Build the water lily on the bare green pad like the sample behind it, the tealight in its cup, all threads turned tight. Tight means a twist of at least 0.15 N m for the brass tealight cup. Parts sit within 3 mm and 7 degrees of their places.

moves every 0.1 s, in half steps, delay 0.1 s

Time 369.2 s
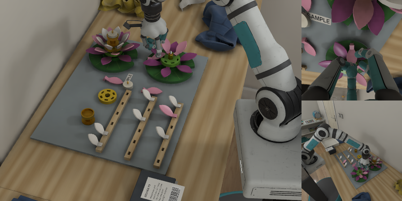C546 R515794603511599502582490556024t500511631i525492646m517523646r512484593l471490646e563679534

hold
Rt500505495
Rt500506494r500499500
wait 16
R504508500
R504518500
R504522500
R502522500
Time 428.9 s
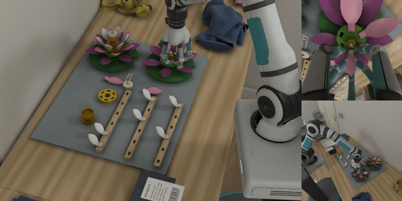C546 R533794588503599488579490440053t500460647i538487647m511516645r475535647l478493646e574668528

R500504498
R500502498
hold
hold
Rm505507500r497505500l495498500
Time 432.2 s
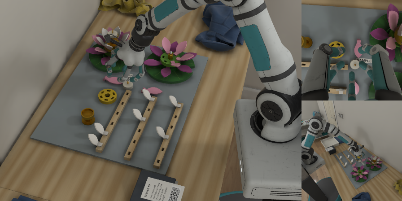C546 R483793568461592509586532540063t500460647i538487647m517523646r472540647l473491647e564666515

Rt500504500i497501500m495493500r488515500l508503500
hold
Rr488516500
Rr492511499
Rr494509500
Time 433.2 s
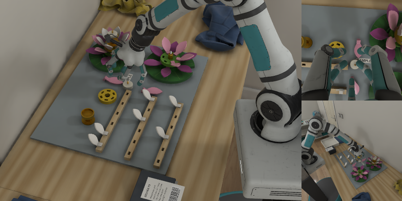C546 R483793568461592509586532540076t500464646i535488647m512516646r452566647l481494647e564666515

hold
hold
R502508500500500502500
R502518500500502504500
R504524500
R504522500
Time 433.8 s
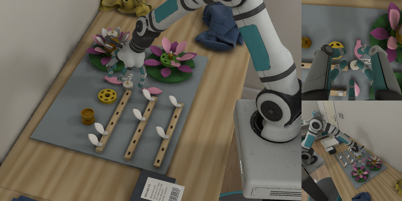C546 R483796568460591509586534539078t500464646i535488647m512516646r451568647l481494647e563667516

R502514500
R504506502
R518502504
R533500509
R531498509
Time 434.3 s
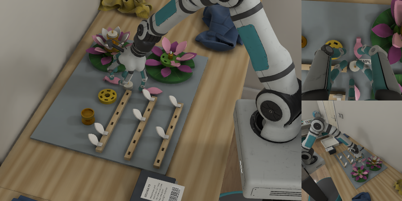C546 R485799569460591509586534539078t500464646i535488647m512516646r451568647l481494647e564667518

R523498506
R512498503
hold
R500492498
R498484498
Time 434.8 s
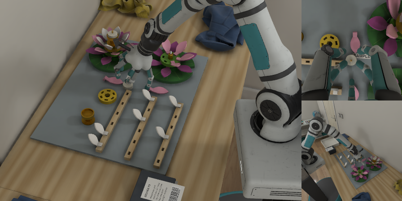C546 R489799570460591509586534539078t500464646i535488647m512516646r451568647l481494647e565667518

R500472498
R502464500
R502474500
R502490500
hold
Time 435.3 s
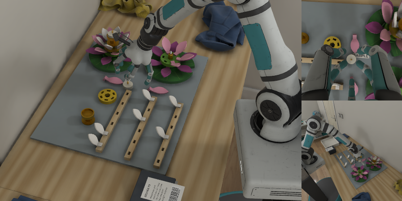C546 R489793570460591509586534539078t500464646i535488647m512516646r451568647l481494647e567664516

hold
R516500495499496490500
R535504491498490478500
R563516486497482462500
R585530484493476450500
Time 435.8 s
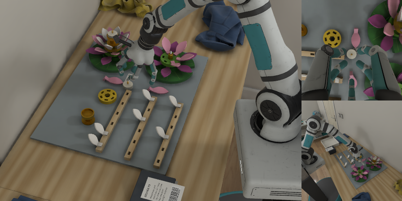C546 R497795568474597505587521545078t500464646i535488647m512516646r451568647l481494647e567664515

R579532487494478454500
R557526491495484466500
R530514493496492482500
R512504497
hold
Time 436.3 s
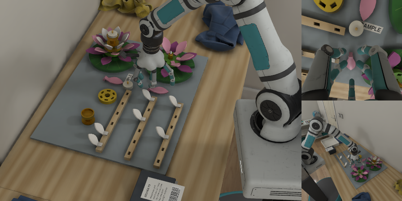C546 R510801566499600500583501556078t500464646i535488647m512516646r451568647l481494647e565667518

hold
R502512496
R501524494502500498500
R501526494
R502522498
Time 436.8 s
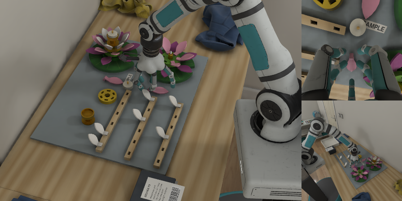C546 R510805565500600500583499555078t500464646i535488647m512516646r451568647l481494647e562669519

R502518500
R502512500
R502506498
R502502498
R502500500
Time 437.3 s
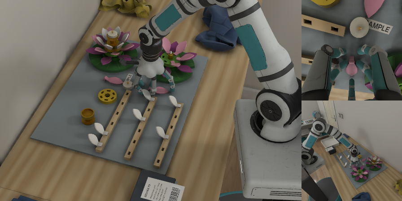C546 R510809565500600500583500555078t500464646i535488647m512516646r451568647l481494647e561670520

hold
hold
hold
Rm496495500l506502500
hold
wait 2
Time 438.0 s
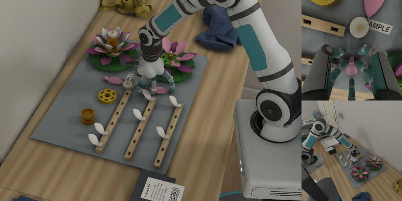C546 R510809565500600500583500555075t500464646i535488647m509513647r451568647l485495647e561670520

hold
Rm498498500l503501499
Rm497497499l504501498
Rm497496499l504502498
Rm497496498l505502498
Rm497496497
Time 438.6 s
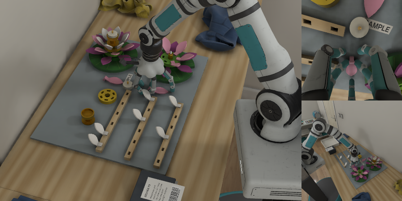C546 R510809565500600500583500555074t500464646i535488647m509512647r451568647l486495647e561670520

hold
hold
R502486498
R502470500
R502444500
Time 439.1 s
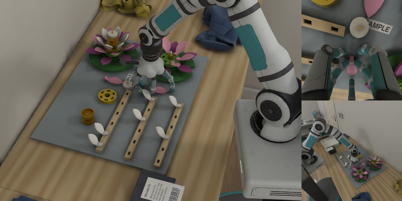C546 R510808565500600500583500555073t500464646i535488647m509510646r451568647l487495647e561670520

R502424500500498500500
R506416503500486500500
R511422511498468498500
R518444524498442496500
R523470534497418494500
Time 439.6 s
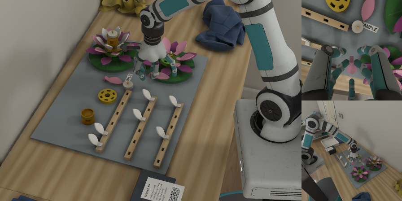C546 R512788567501600500572499569073t500464646i535488647m509510646r451568647l487495647e571662513

R526488538495406494500
R530496539493402493500
R530498539493402495500
R528498538491402495500
R530500537491402495500
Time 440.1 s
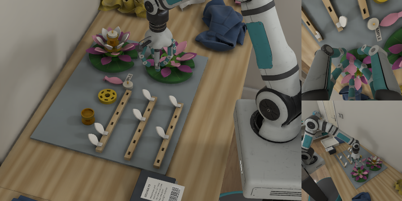C546 R518785577506600498500502600073t500464646i535488647m509510646r451568647l487495647e571663517

R530500537490404497500
R528498538488404497500
R528498538488402495500
R530498537488402495500
R530498537486404497500
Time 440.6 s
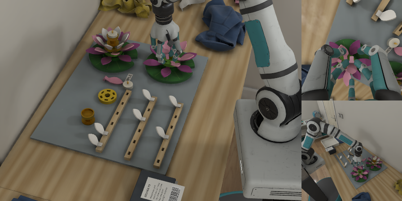C546 R527785588514599496416514552073t500464646i535488647m509510646r451568647l487495647e571667524

R528498538484404497500
R527498536484408497500
R523498532484418497500
R518498520488442499500
R511500509494468499500
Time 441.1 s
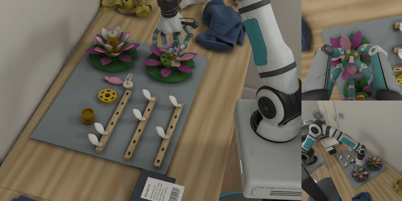C546 R533785598519598495404517476073t500464646i535488647m509510646r451568647l487495647e571670529

R504498504
R502498500500496500500
hold
hold
R500506496502502500500
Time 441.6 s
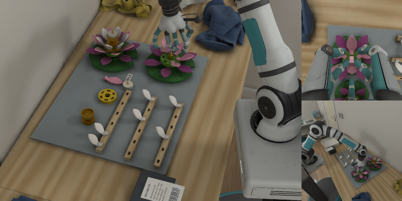C546 R535785599520598495409517461073t500464646i535488647m509510646r451568647l487495647e571671530

R500516496
R500520496
R500520498
R502518500500500502500
R502514500
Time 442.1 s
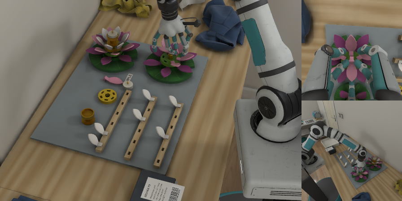C546 R534790599520598495409517462073t500464646i535488647m509510646r451568647l487495647e570673532

R502510498
hold
R502500498
hold
R502486500
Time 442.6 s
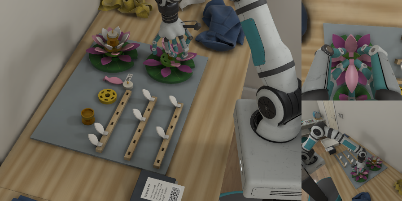C546 R534792599520598495409517462073t500464646i535488647m509510646r451568647l487495647e569673532

R498472500
R486454501502500504500
R472444505503502508500
R459464510503502512500
R451496513503500512500
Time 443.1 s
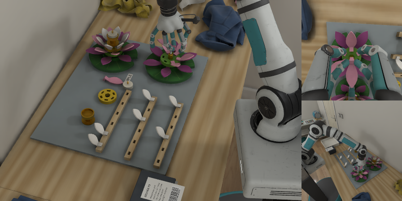C546 R531784600517598496408514463073t500464646i535488647m509510646r451568647l487495647e571671530

R465532509503500508500
R484554503503500506500
R498550498
R502534498
R502514498
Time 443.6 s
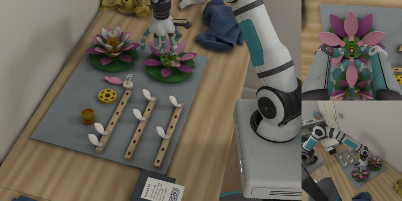C546 R523793602510599498407509463073t500464646i535488647m509510646r451568647l487495647e567676533

R502504498
hold
hold
R500500500500502500500
R498504500
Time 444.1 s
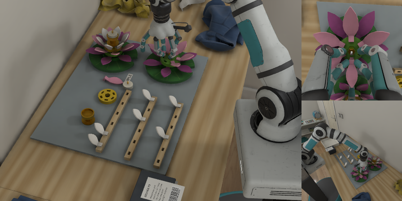C546 R523794602510599498407509463073t500464646i535488647m509510646r451568647l487495647e566676534

R496508500498502500500
R496506500
R498506500
R500504498
hold
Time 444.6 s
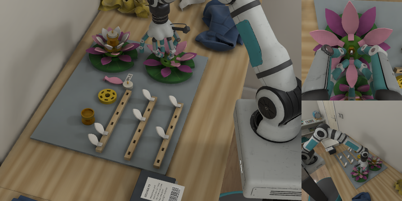C546 R522797602510599497407509465073t500464646i535488647m509510646r451568647l487495647e565678535

hold
R504498498502500500500
R506498497
R506500497
R506500497
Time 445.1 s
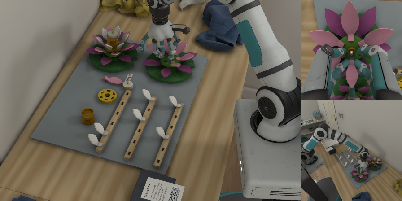C546 R522797602510599498407509465073t500464646i535488647m509510646r451568647l487495647e565678535

hold
hold
hold
Rm504506500l493498500
Rm505507500l492497500
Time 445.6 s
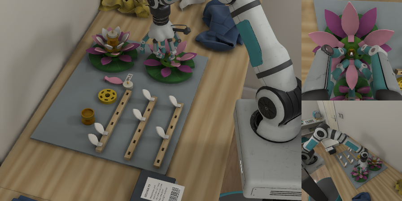C546 R523797602510599498407509465073t500464646i535488647m509510646r451568647l487495647e566678535

Rl492497500
Rm502503500l497499500
Rm499500501l501501500
Rm498498500
Rl502501500
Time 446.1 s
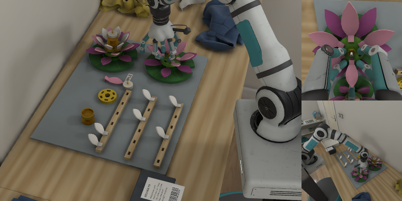C546 R523797602510599498407509465078t500464646i535488647m513516646r451568647l480493647e566678535

hold
Rl501501500
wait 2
R506484497501498506500
R510474497499496512500
R510478499499496510500
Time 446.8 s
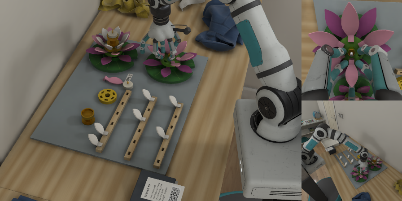C546 R523796602509600498407508464077t500464646i535488647m511515646r451568647l483494647e566677534

hold
hold
hold
Rm495494500l508503500
hold
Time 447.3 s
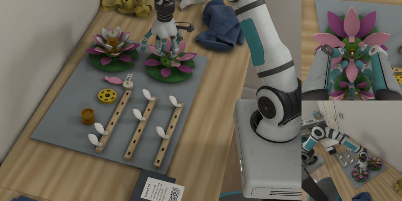C546 R524794602505600497407503462076t500464646i535488647m511514646r451568647l483494647e569675533

Rm495494499l508502499
Rm496495500l505501499
hold
Rl502501500
hold
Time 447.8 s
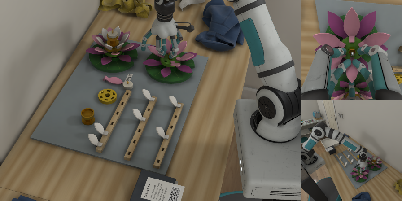C546 R524794602505600497407503462070t500464646i535488647m505507647r451568647l492497646e569675533

hold
hold
R502502498
R502504498
R502506498
R502506498
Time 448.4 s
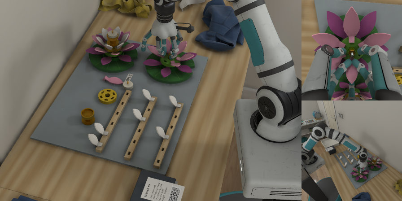C546 R524795602505600497407503462070t500464647i535488647m505506647r451568647l492498647e568675534

R504506498
R504504498
R502504498
R502502498
R502500498
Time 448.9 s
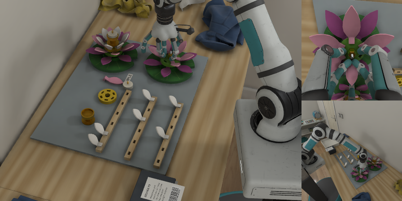C546 R524797602505600497407503462070t500464647i535488647m505506647r451568647l492498647e568676534

Rm500500499
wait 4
Rm500500501
hold
Rl500499500
hold
Rm499500499
Rl500501500
Rl500501500
hold
Rm500500501l500501500
Rl499501500
hold
Rm501499500
Rm501499499
Rl501499500
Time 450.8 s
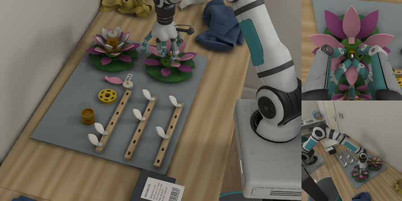C546 R524797602505600497407503462069t500464647i535488647m505506646r451568647l492498647e568676534

Rm501500499
Rm500501500l501499500
Rl501499500
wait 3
Rl499501500
Rl498501501
Rl497502501
hold
hold
Rl499499500
Rl499498500
R502494498l500497500
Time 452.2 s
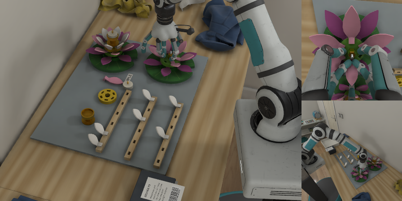C546 R524797602505600498407503462070t500464647i535488647m505507646r451568647l491499647e568676534

R502482498l501496500
R500466498502506502500l501499500
R491446495502518504500l501501500
R481440488503538506500
R468456479503566510500
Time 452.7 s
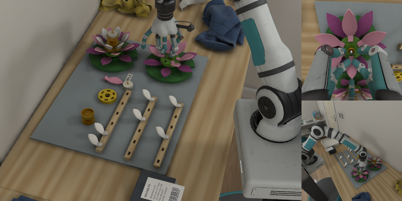C546 R522788601503600498404502472070t500464647i535488647m505507646r451568647l492496647e570671530

R457476472501588514500l500501500
R451488470499596516500
R449496471495600516500
R449498471494604519500
R449498471490604521500
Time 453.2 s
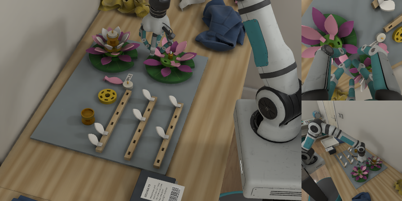C546 R509784594489599501417490554070t500464647i535488647m505507646r451568647l492497647e570668524

R449498469486604521500
R447498471482604522500
R447498469480604524500
R449498471476602524500
R449498469472600525500
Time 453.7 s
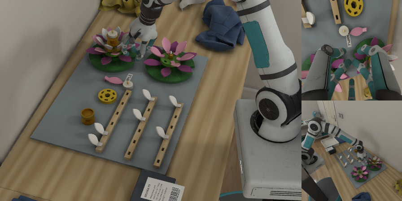C546 R495784587474596506492492599070t500464647i535488647m505507646r451568647l492497647e569666521

R449500471468600525500
R449506469466598527500
R451516472466590525500
R462536477470572521500
R474550484477550516500
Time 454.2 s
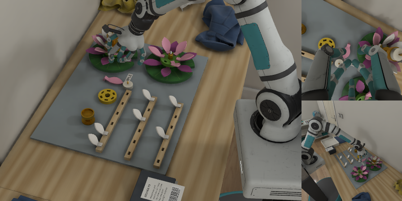C546 R480785579459591509572526564070t500464647i535488647m505507646r451568647l492497647e565667518

R487542491489526509500
R498526496
R502510498
R502502500500500500500
R502498500
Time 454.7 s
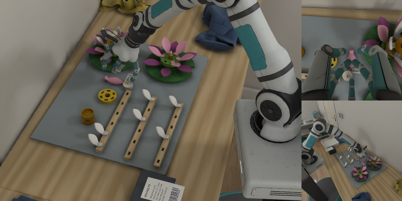C546 R476795577454588510583538541070t500464647i535488647m505507646r451568647l492497647e561671521

hold
Rt500510500i490504500m505507501r504494501l492497501
Rr512484504
Rm505507501r512484504l492497501
Rm505507500r512484502l492498500
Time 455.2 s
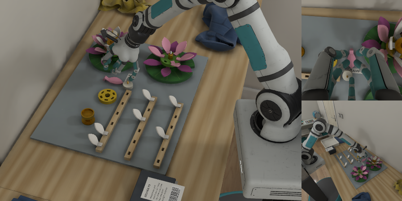C546 R476795577455589510583538541059t500473647i527492647m509512647r459556650l485495647e561671521

Rm505507500r512484501l492498500
Rm505507499r512484499l492498499
Rm505507500r511484498l492497499
Rr511484497l492497500
Rr511484495
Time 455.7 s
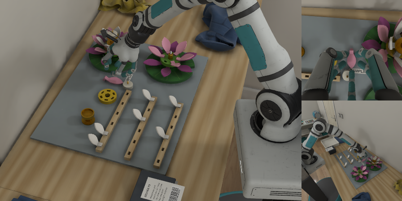C546 R476795577455589510583538541047t500473647i526492647m516522646r476533649l475492646e561671521

Rr511485494
Rr511486493
Rr510486492
Rr510487491
Rr505493500
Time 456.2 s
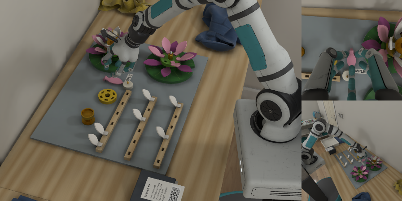C546 R476795577455589510583538541030t500473647i526492647m517523647r492511639l471491647e561671521

Rr507490495
Rr508488489
Rr508488488
Rr508489488
Rr507490487
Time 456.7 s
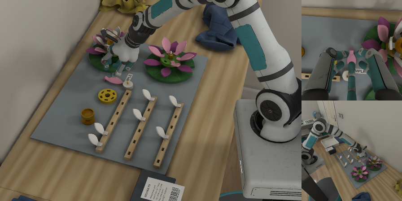C546 R476795577455589510583538541024t500473646i526492647m517523647r502496628l471491647e561671521

Rr507491486
Rr506492486
Rr505493485
Rr504494486
Rr503496488
